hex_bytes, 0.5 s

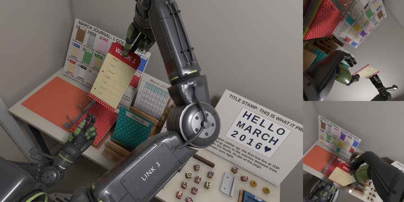R -2 392 496, -36 90 -23, 37 37 85, 0, tips 15 41 123, 24 52 125, 6 52 125, -10 43 56, -22 42 51. L -111 620 381, 36 -85 38, -32 -50 -80, 32, tips 15 -23 124, 23 -70 125, 6 -70 125, -10 -40 66, -21 -39 60. Base. Camera 824, 15 77 62, 98 -19 0

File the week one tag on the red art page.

9D175DA2191B85A81AFF28008008008008008008008008008008008008008008008067FE800800800800AA8800800800800800800800800800800800800800800800800800800
